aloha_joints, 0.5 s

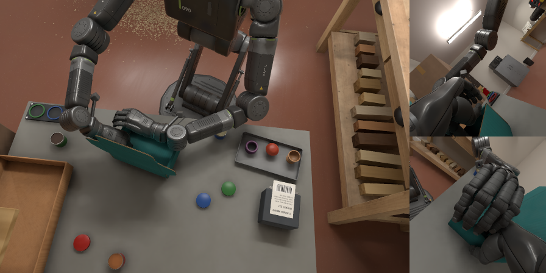R joints 72 14 -67 45 100 -80 -81, 562 -58 16, 1 0 -100, -25 97 0, 7, tips 18 30 124, 20 50 123, 4 54 124, -12 51 121, -28 55 109. L joints 44 18 -48 78 119 -47 -91, 499 -79 77, 21 -73 -65, 12 68 -73, 6, tips 13 -44 119, 22 -65 125, 4 -65 125, -12 -66 122, -28 -68 109. Torso joints 282. Base. Camera 776 341 1009, -36 -13 -92, -44 89 4
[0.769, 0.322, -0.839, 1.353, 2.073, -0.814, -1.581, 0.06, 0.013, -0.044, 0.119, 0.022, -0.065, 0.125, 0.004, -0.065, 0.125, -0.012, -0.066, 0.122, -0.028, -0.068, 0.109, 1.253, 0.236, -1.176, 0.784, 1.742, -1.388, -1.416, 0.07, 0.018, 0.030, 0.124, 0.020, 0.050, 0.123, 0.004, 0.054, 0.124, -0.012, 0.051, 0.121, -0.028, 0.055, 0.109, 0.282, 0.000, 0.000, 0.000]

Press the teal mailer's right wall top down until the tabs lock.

[0.820, 0.369, -0.848, 1.450, 2.029, -0.795, -1.428, 0.60, 0.028, 0.008, 0.124, 0.022, -0.065, 0.125, 0.004, -0.065, 0.125, -0.012, -0.066, 0.122, -0.028, -0.068, 0.109, 1.242, 0.282, -1.169, 0.889, 1.726, -1.352, -1.302, 0.09, 0.017, 0.030, 0.124, 0.020, 0.052, 0.123, 0.004, 0.056, 0.123, -0.012, 0.052, 0.121, -0.028, 0.056, 0.109, 0.282, 0.000, 0.000, -0.001]
